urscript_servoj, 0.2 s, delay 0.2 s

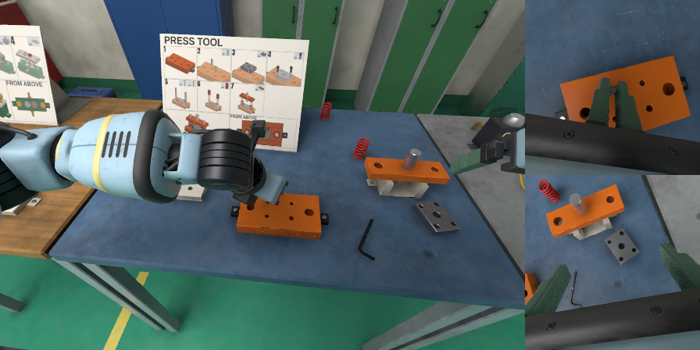R joints 97 65 -48 129 -113 100 61, 490 -326 202, 54 -8 -84, -13 -99 0, 110. L joints 111 30 -90 115 53 -73 -115, 527 36 73, 51 -24 -82, -43 -90 0, 9. Torso joints 401. Base. Head 7 46. Camera 196 10 457, 69 8 -72, 12 -99 0
servoj([1.6978, 1.1347, -0.8305, 2.2478, -1.9670, 1.7460, 1.0581]) # right
rq_move(0) # right
servoj([1.9421, 0.5179, -1.5741, 2.0103, 0.9297, -1.2738, -2.0067]) # left
rq_move(235) # left
set_torso([0.401])
set_base([0.000, 0.000, 0.0000])
set_head([0.1197, 0.7978])

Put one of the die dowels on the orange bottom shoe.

servoj([1.9256, 0.5157, -1.5897, 2.0074, 0.9072, -1.2694, -2.0040]) # left
rq_move(255) # left
set_base([0.000, 0.000, -0.0003])
set_head([0.1177, 0.7974])
